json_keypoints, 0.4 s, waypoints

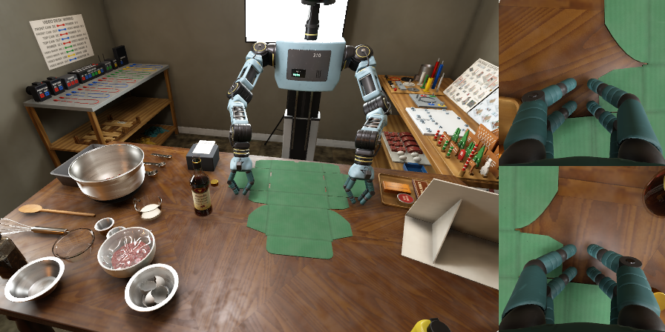R 689 -205 916, 37 5 -93, 13 -99 0, 14, tips 19 -15 131, 19 15 131, -19 15 131, -19 -15 131. L 658 228 914, 37 0 -93, 2 -100 1, 14, tips 18 15 131, 19 -15 131, -19 -15 131, -19 15 131. Base. Camera 1476 -8 1581, -81 -17 -56, -20 98 -1
{"right": {"points": [644.5, -210.7, 1026.9, 687.2, -188.2, 915.8, 691.7, -221.5, 915.8], "thumb": [18.6, -14.8, 131.2], "index": [18.6, 15.0, 131.0], "middle": [-18.6, 14.7, 130.8], "ring": [-18.6, -15.2, 131.2]}, "left": {"points": [613.7, 228.0, 1025.4, 658.5, 211.2, 914.1, 657.8, 244.9, 913.8], "thumb": [18.4, 14.9, 131.0], "index": [18.6, -15.1, 131.1], "middle": [-18.6, -15.0, 131.0], "ring": [-18.6, 14.9, 130.9]}, "base": [0.0, 0.0, 0.000]}

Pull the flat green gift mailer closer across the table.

{"right": {"points": [643.6, -210.6, 1023.0, 686.7, -188.6, 912.0, 691.1, -221.8, 912.1], "thumb": [18.6, -15.2, 131.6], "index": [18.6, 14.7, 131.5], "middle": [-18.6, 14.3, 131.1], "ring": [-18.6, -14.9, 131.2]}, "left": {"points": [613.1, 227.5, 1022.2, 658.2, 211.2, 911.0, 657.4, 244.5, 910.8], "thumb": [18.4, 14.9, 131.5], "index": [18.6, -14.9, 131.5], "middle": [-18.6, -15.0, 130.9], "ring": [-18.6, 14.4, 130.6]}, "base": [0.3, 0.0, 0.000]}
